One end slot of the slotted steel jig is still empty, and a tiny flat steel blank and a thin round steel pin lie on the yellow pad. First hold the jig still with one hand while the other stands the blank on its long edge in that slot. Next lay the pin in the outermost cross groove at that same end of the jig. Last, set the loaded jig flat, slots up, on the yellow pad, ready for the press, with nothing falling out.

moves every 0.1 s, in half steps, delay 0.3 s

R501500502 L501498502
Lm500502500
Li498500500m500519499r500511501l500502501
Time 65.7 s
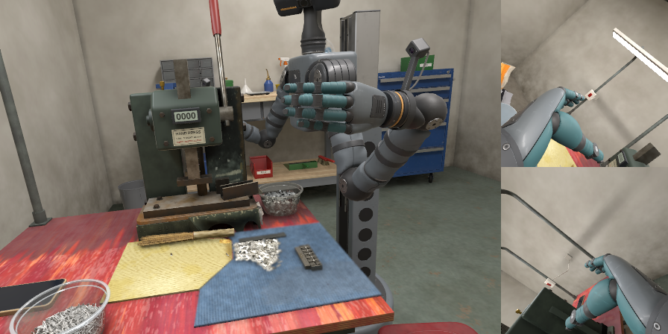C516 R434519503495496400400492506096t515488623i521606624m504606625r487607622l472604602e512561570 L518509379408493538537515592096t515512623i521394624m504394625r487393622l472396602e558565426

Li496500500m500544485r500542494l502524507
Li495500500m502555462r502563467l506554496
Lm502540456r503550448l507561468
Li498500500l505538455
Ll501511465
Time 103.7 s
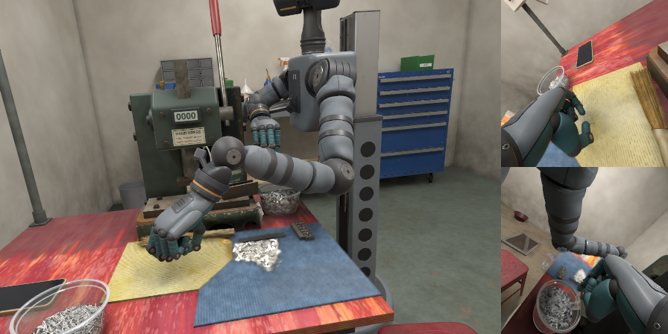C516 R512552448506591459513458410000t521544580i518545624m506543574r490540566l478538560e480536549 L459580380495600506588502547005t518467606i518438608m507457574r490460566l479461559e541555411

L501514502
L502510504
L501506502
L501504502
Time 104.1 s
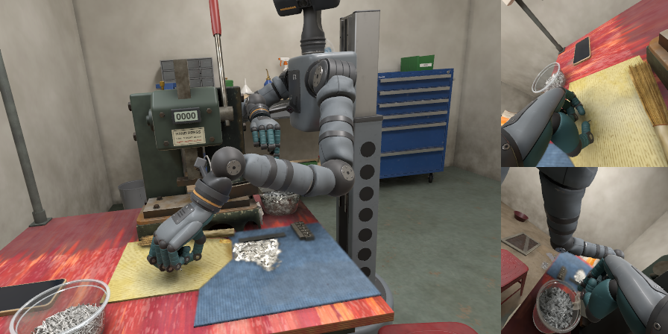C516 R512553448506591459513458410000t521544580i518545624m506543574r490540566l478538560e480536549 L459585379495600505589501546005t518467606i518438608m507457574r490460566l479461559e542555412

hold
L503500501
hold
hold
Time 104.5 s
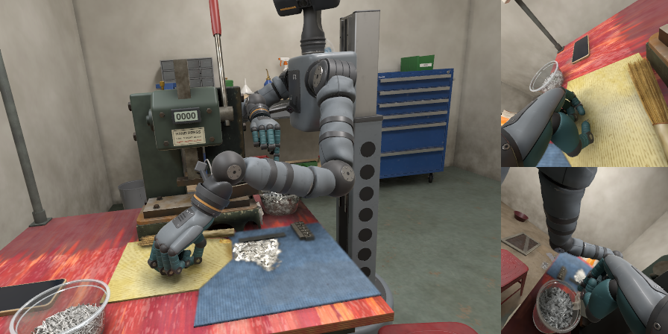C516 R512552448506591459513458410000t521544580i518545624m506543574r490540566l478538560e480536549 L459587379495600505589502546005t518467606i518438608m507457574r490460566l479461559e542556412

hold
hold
L501500502t499501500
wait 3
L502502504
hold
Lt500500501i499500500
hold
hold
Lt500496500i500505500
hold
Li501505500
Lt501498500i501505500
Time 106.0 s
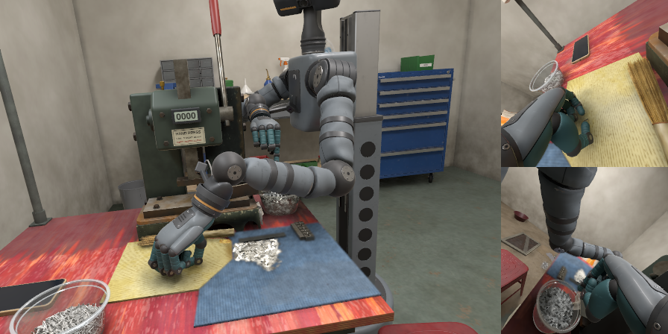C516 R512552448506591459513458410000t521544580i518545624m506543574r490540566l478538560e480536549 L459587379495600505589502546005t517467606i518438608m507457574r490460566l479461559e542556413

hold
Lt500498500i500504500
Lt500498500i500503500
Lt500498500
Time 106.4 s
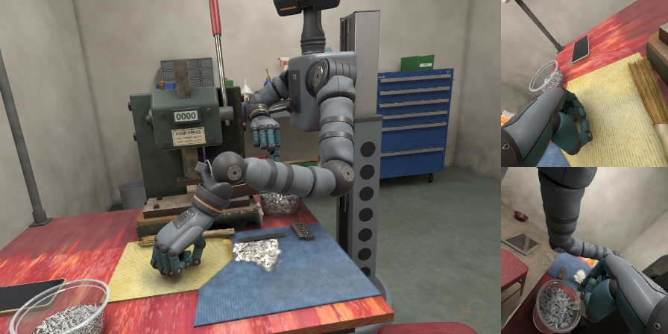C516 R512553448506591459513458410000t521544580i518545624m506543574r490540566l478538560e480536549 L459587379495600505589502547000t517463606i519445607m507457574r490460566l479461559e542556413

Lt500497500
Lt500496500
Lt500499500i500500501
L503504501t500499499i500502499m500499499r500500499
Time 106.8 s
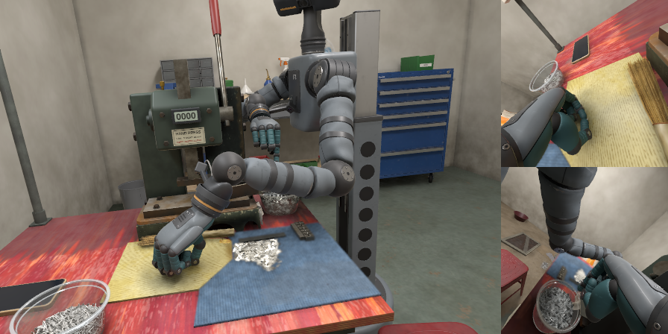C516 R512552448506591459513458410000t521544580i518545624m506543574r490540566l478538560e480536549 L459587379495600505589502546000t518461606i519448607m507457574r490460566l479461559e542556413

Lm500500497r500500497l500500498
L503502501t500498499i500503499m500500497
Lm500500497r500500497l500500497
Lm500500497r500500497
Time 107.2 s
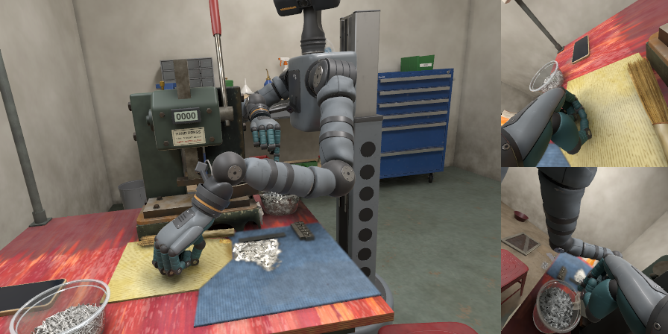C516 R512552448506591459513458410000t521544580i518545624m506543574r490540566l478538560e480536549 L459587379495600505589502546000t517461606i519448607m507457573r490460566l479461559e542556413

hold
Lm500500498r500499498l500499498
hold
hold
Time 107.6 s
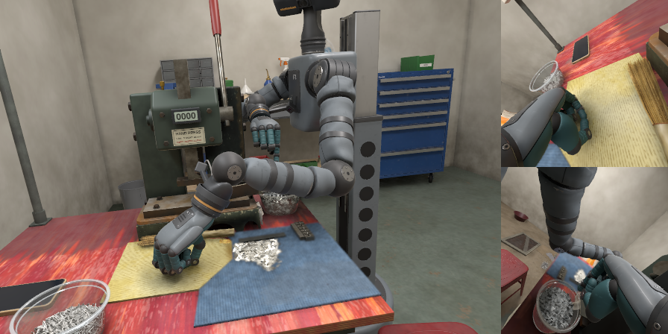C516 R512553448506591459513458410000t521544580i518545624m506543574r490540566l478538560e480536549 L459587379495600505589502546000t517461606i519448608m507457569r490460561l478461556e542556413

L501496502
L504490503
L509478500500502500500
L517468498500506500500
L528468502500514500500
L537474507500524500500
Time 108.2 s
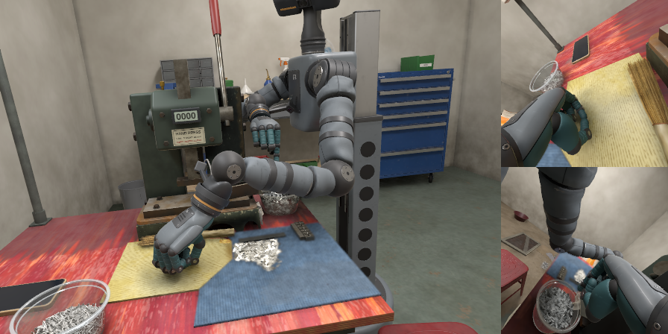C516 R512553448506591459513458410000t521544580i518545624m506543574r490540566l478538560e480536549 L459586379496600505589501546000t517461606i519448608m507456568r490459560l478460554e542556412

L544480512500530500500
L545484514500534500500
L545488516500536500500
L543490515500536500500
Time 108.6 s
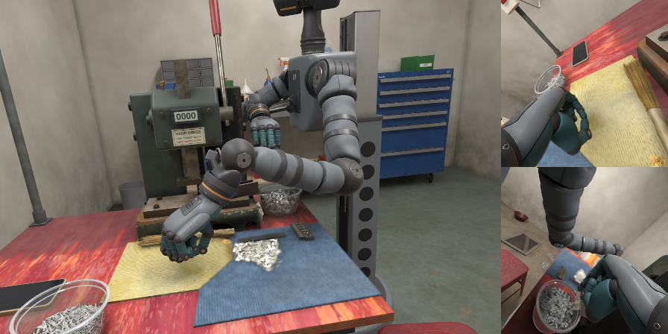C516 R512552448506591459513458410000t521544580i518545624m506543574r490540566l478538560e480536549 L464580380496600506593501537000t517461606i519448608m507456568r490459560l478460554e547554409

L543492515500534500500
L543492515500534500500
L544494517500536500500
L544496517500536500500
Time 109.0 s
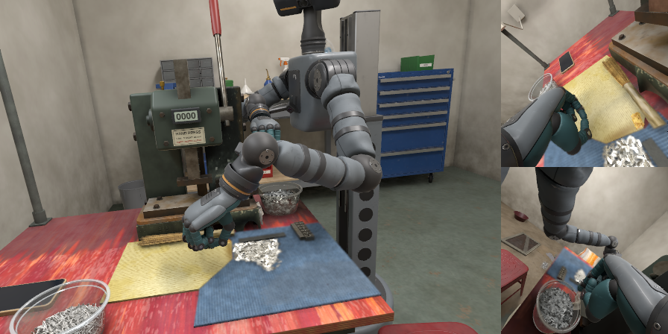C516 R512552448506591459513458410000t521544580i518545624m506543574r490540566l478538560e480536549 L474578382498600506599502511000t517461606i519448608m507456568r490459560l478460554e555552407

L541496516502534499500
L541496516502534499500
L542496517500534500500
L542496517500534500500
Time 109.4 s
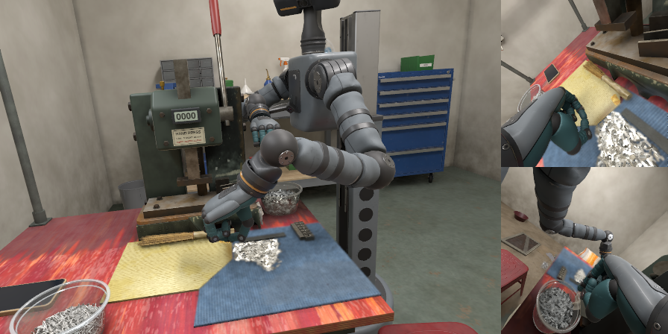C516 R512552448506591459513458410000t521544580i518545624m506543574r490540566l478538560e480536549 L483577386499600506599502484000t517461606i519448608m507456568r490459560l478460554e561551406

L541496516500536500500
L543498515499536498500
L544498517499534498500
L542498517500534500500
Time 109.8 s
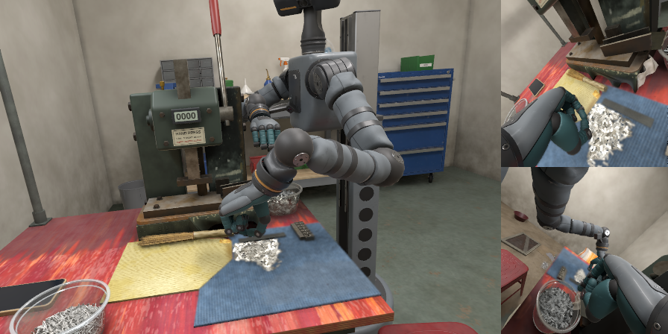C516 R512552448506591459513458410000t521544580i518545624m506543574r490540566l478538560e480536549 L492576389501600507591502459000t517461606i519448608m507456568r490459560l478460554e565549406

L541498516500536500500e516484492
L542500517502536499500e523474487
L542500517502534499500e524472486
L542500517499534498500e523472487
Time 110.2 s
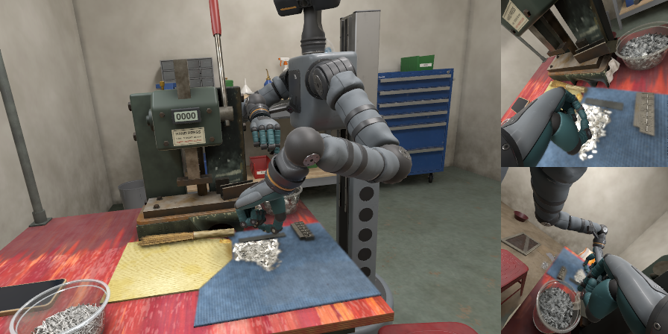C516 R512552448506591459513458410000t521544580i518545624m506543574r490540566l478538560e480536549 L502576392502600506577502436000t517461606i519448608m507456568r490459560l478460554e568547405

L541500516499534498500e523470487
L541502516500534500500e522470489
L542504517500536500500e521470492
L542506517500534500500e521470492
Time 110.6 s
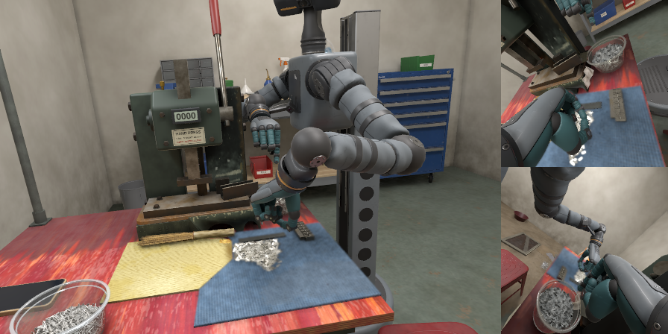C516 R512553448506591459513458410000t521544580i518545624m506543574r490540566l478538560e480536549 L511576395505600505557501418000t517461606i519448608m507456568r490459560l478460554e574542403

L531512514500526500500e516472492
L520518508500516500500e509478491
L511522504500508500500e502488495
L505522502
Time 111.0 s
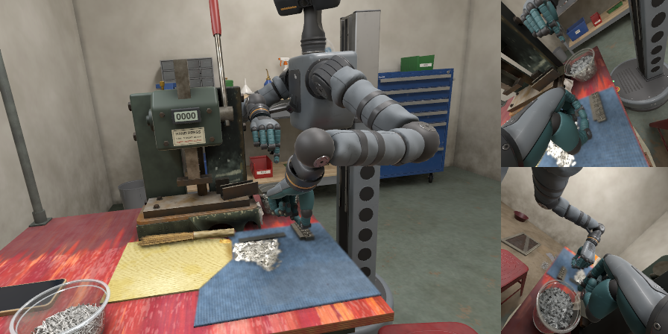C516 R512552448506591459513458410000t521544580i518545624m506543574r490540566l478538560e480536549 L520577399506600503533501406000t517461606i519448608m507456568r490459560l478460554e579535401

L502514504
hold
L501500502
hold
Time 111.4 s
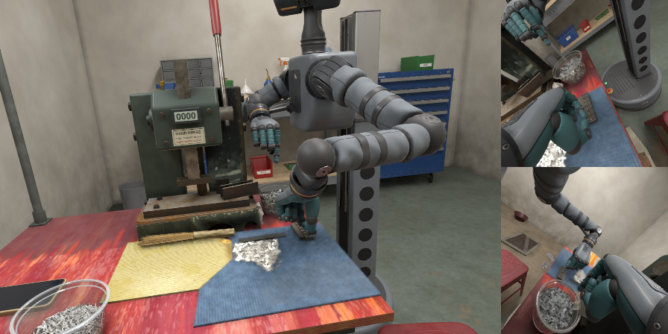C516 R512552448506591459513458410000t521544580i518545624m506543574r490540566l478538560e480536549 L522582400506600503525502403000t517461606i519448608m507456568r490459560l478460554e580533400

hold
L499502503
L500506504
L500508504501498497500
L499506503
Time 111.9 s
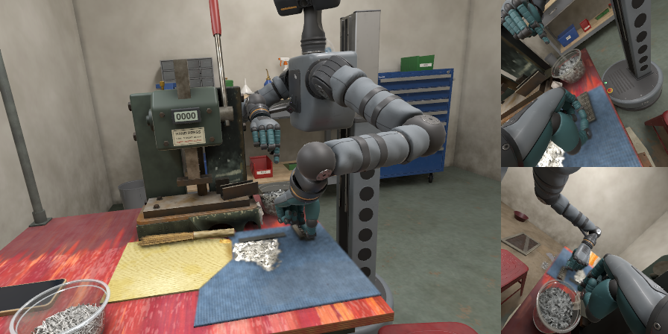C516 R512553448506591459513458410000t521544580i518545624m506543574r490540566l478538560e480536549 L522582400506600503526502403000t517461606i519448608m507456568r490459560l478460554e580533400

L501504502500500500500
hold
hold
hold
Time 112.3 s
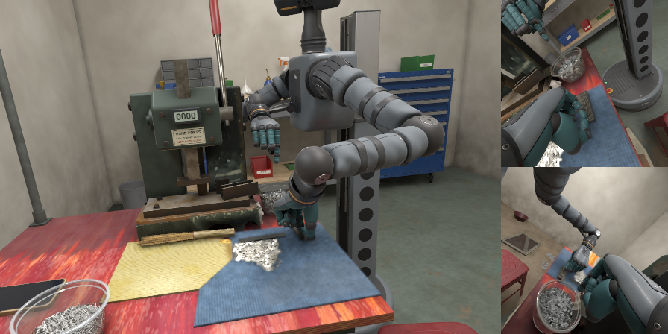C516 R512553448506591459513458410000t521544580i518545624m506543574r490540566l478538560e480536549 L522584400507600504526502404000t517461606i519448608m507456568r490459560l478460554e580533400

hold
Lt500498499i500501499
Lt500501500i500501500
Li500499500
Lt500503500i499495500m500500501r500500501l500500501
Lt500503500i499493500m500500502r500500502l500500502
Lt500502500m500501503r500499503
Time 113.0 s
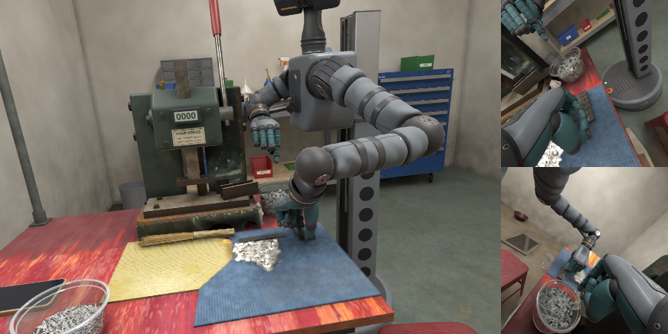C516 R512552448506591459513458410000t521544580i518545624m506543574r490540566l478538560e480536549 L522584400507600504526502403000t517462606i519448608m507456568r490459560l478460554e580533400

Lm500501503r500499503l500500502
Lm499500502r500500502
Lm499500502r500500502l500500502
Lm500500502
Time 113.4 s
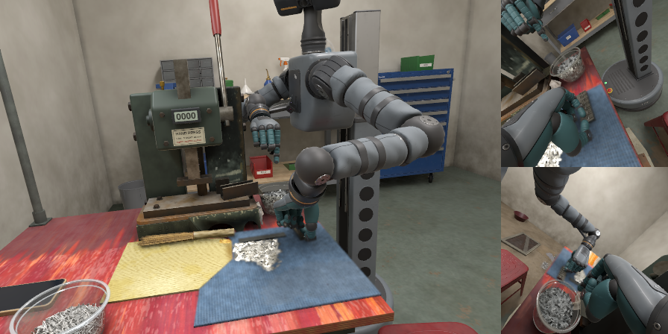C516 R512552448506591459513458410000t521544580i518545624m506543574r490540566l478538560e480536549 L522584400507600504526502403000t517465606i518442608m507457570r490459562l478460556e580533400

Lm500499502r500500502l501500501
Lr500501501
Lm500499501r500501501l501501501
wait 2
L501496502
L501490502
L502484504
L503480505
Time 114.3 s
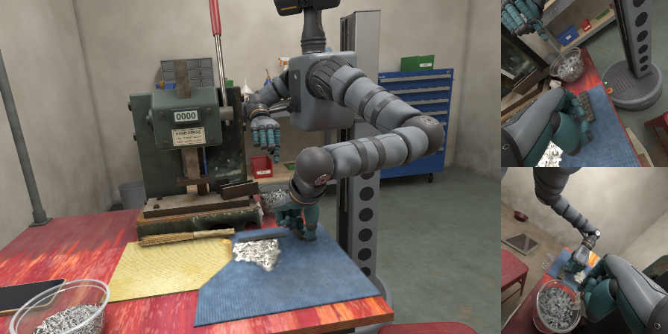C516 R512552448506591459513458410000t521544580i518545624m506543574r490540566l478538560e480536549 L522584400507600504526502403001t517465606i518441608m506456574r490460566l479461559e580533400

L502476513499502503500
L503472521498506505500
L503474530497508508500
L503478534495510509500
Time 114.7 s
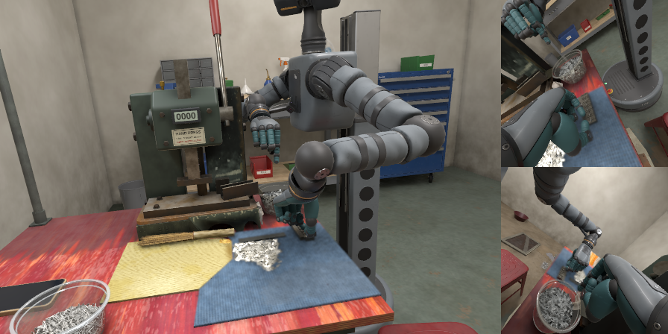C516 R512553448506591459513458410000t521544580i518545624m506543574r490540566l478538560e480536549 L522581400507600504526502403001t517465606i518441608m506456574r490460566l479461559e580533400

L504484531496508506500
L504490522497506504500
hold
L502498504
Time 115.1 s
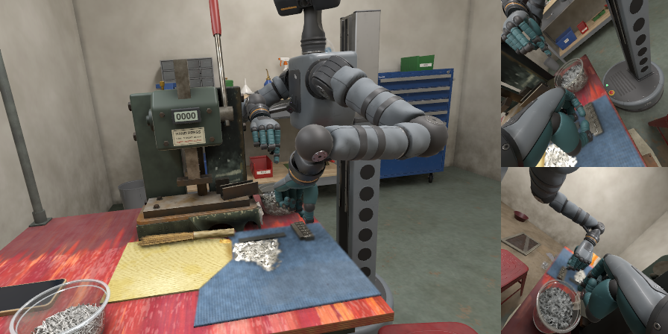C516 R512552448506591459513458410000t521544580i518545624m506543574r490540566l478538560e480536549 L522576406501600501520501402001t517465606i518441608m506456574r490460566l479461559e583534402

hold
hold
Lt500500501i500499502m500500501
Lt500508509i498490511m499500511
Lt500525517i499474517m498486534
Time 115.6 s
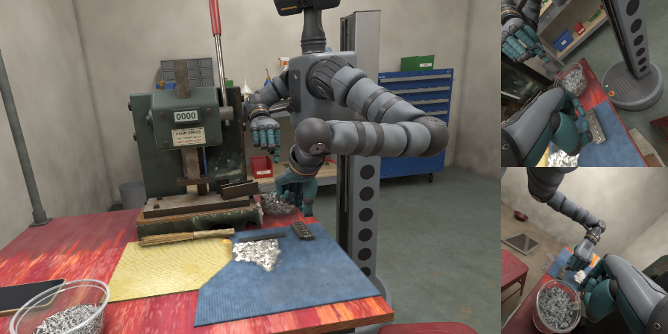C516 R512553448506591459513458410000t521544580i518545624m506543574r490540566l478538560e480536549 L523575409500600500518500402001t517465606i518441608m506456574r490460566l479461559e584534403

Lt501539516i502461513m497457547
Lt499536507i506467504m499443537
Lt498522500i506481499m501458516
Lt497510497i504492498m503477501
Lt498504499m502489499
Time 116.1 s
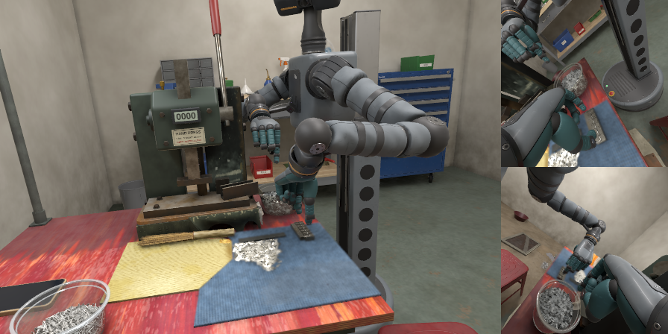C516 R512552448506591459513458410000t521544580i518545624m506543574r490540566l478538560e480536549 L523575409500600500518500402045t518489624i517414626m504443610r490460566l479461559e584534403

Li501499500
Lt500501500
hold
L501502502t500497501i500504501m500504500
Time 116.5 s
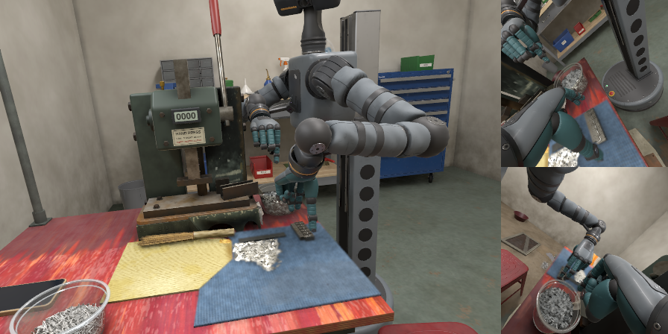C516 R512552448506591459513458410000t521544580i518545624m506543574r490540566l478538560e480536549 L523575409500600500518500402096t515511623i523394624m506397625r490460566l479461559e584534403

L501508502t500496502i500502501m500503501r500500499
L501516502t500499500i500502500m500501500r499500500
L501522502t500499500i500501500m500501500r499500500
L501524502500502500500r500500501
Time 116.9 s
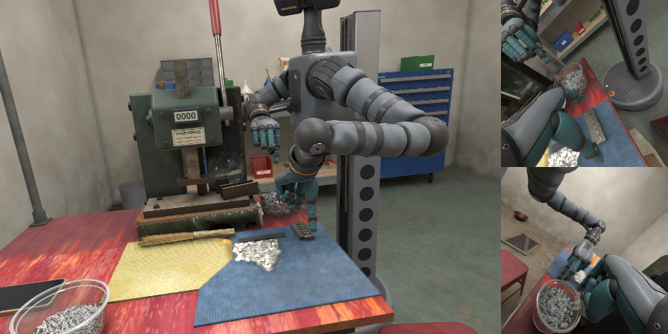C516 R512552448506591459513458410000t521544580i518545624m506543574r490540566l478538560e480536549 L523575409500600500518500402096t515512623i524395625m506394625r490460566l479461559e584534403

L502520504r501500500
L503514501
L503508501
L501504502
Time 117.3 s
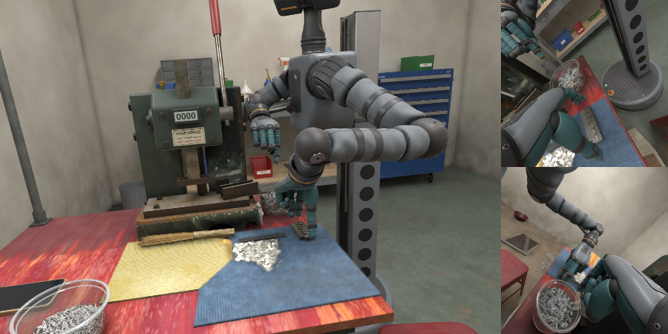C516 R512552448506591459513458410000t521544580i518545624m506543574r490540566l478538560e480536549 L522580409500600500517500401096t515509624i524398625m506397625r490460566l479461559e584535404

L501502502
hold
hold
Lt500498501i500502501m500501500
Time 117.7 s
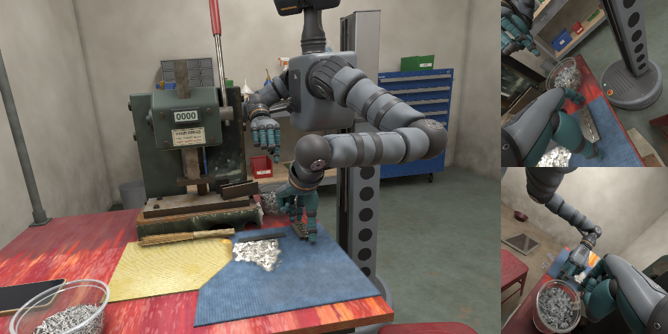C516 R512552448506591459513458410000t521544580i518545624m506543574r490540566l478538560e480536549 L523582409500600500517500401096t515509624i524398625m506397625r491460566l479461559e584536404

Lt500493500i500507500m500505500
Lt500493500i500506500m500505500
Lm500505500
Lt500495500i500505500m500505500
Lt500494500m500505500
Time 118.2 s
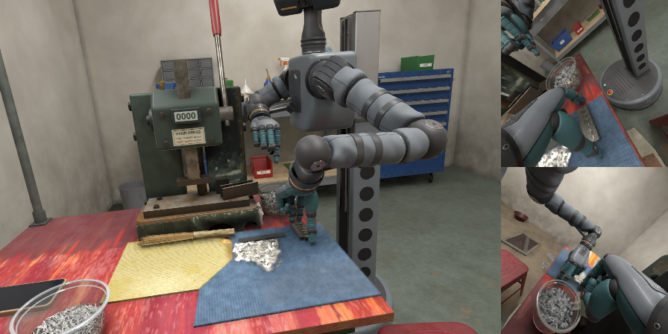C516 R512552448506591459513458410000t521544580i518545624m506543574r490540566l478538560e480536549 L523582409500600500517500401092t515506625i523401626m506399625r491460566l479461559e584536404

Lt500493500i500505500m500505500
Lt500499500i500505500m500505500
Li501500500m500505500
Lm500501500
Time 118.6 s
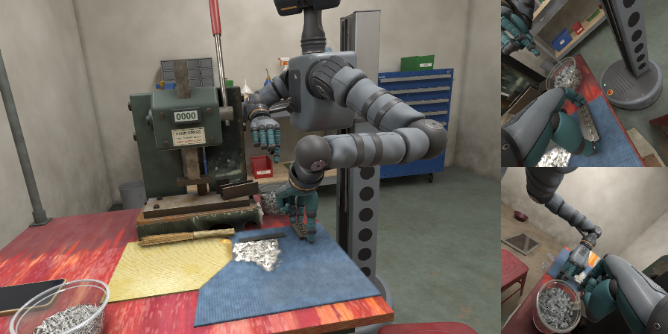C516 R512552448506591459513458410000t521544580i518545624m506543574r490540566l478538560e480536549 L523582409500600500517500401077t515499624i523408625m506406625r491460566l479461559e584536404

Lt500491500i500503500m500501500
Lt500484500i499507500m500504499r500500497l500500498
Lt501478499i499510500m500508499
Lt501480500r500500497l501500497
Lt501480499i499511500m500510499r500500497
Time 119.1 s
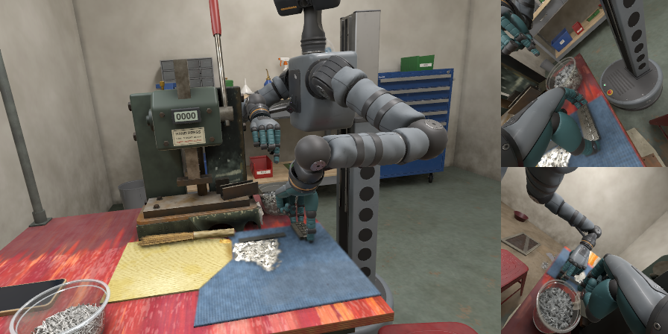C516 R512553448506591459513458410000t521544580i518545624m506543574r490540566l478538560e480536549 L523582409500600500517500401073t515497624i524410625m506409625r491460566l479461559e584536404

Ll501499498
Lr499500497l500500498
hold
Lr500500497l500500498
hold
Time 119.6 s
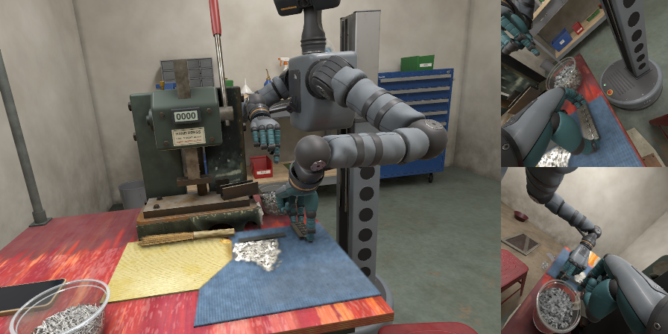C516 R512552448506591459513458410000t521544580i518545624m506543574r490540566l478538560e480536549 L523582409500600500517500401071t515496624i524410625m506410625r490460561l479460555e584536404

hold
L501490502501500502500r500499498l500499498
L501482502
L496474500499498503500
L484468494498496505500r499499499l500499499
L462466485498490505500e475484476
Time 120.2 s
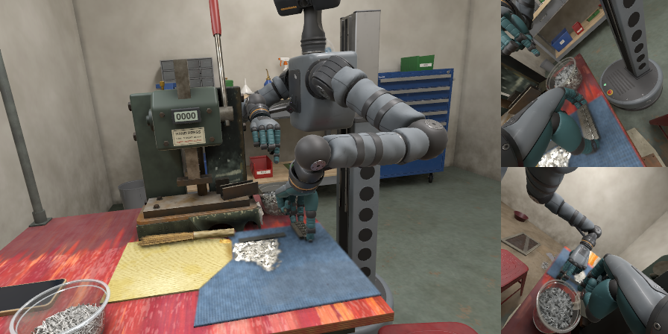C516 R512553448506591459513458410000t521544580i518545624m506543574r490540566l478538560e480536549 L523582409500600500517500401071t515496624i524410625m506410625r491460558l479460553e584536404

L442472477499486503500
L425480470499482503500r500498500
L415486468499480503500
L411490468501478502500
